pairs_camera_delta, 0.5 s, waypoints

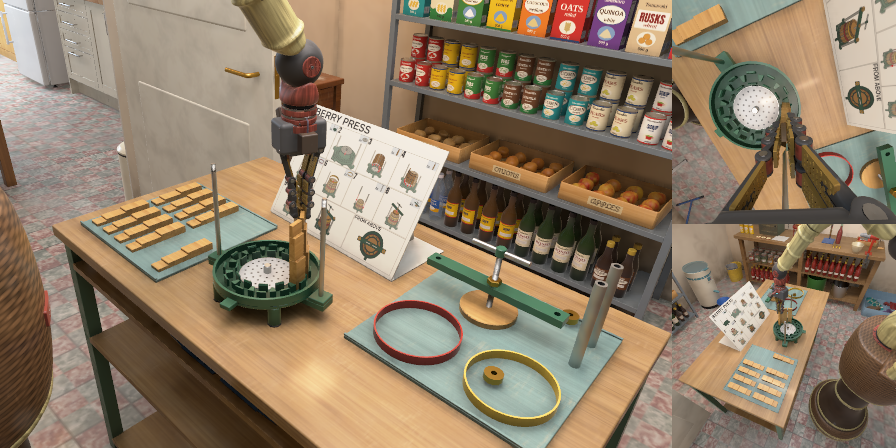R -73 -33 1069, -4 88 48, 88 -20 43, 7. Base. Camera 678, 4 -87 -48

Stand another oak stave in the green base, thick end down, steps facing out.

position x=+0 y=+0 z=+0 rotation rx=-0.2 ry=+0.0 rz=+0.0 grip=+12 | base forward=+0 left=+0 turn_left=+0.0
